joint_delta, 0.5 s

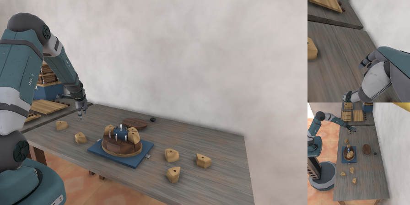R joints -27 33 103 7 -1, 589 286 103, 0 -1 -100, 89 46 -1, 44, tips 15 6 124, 15 87 125, 7 43 74. Torso joints 596. Base. Camera -93 -431 514, 88 33 -34, 36 -93 3

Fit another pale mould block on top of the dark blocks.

R389571410534443499t500500500i500500500m500500500 B500500500
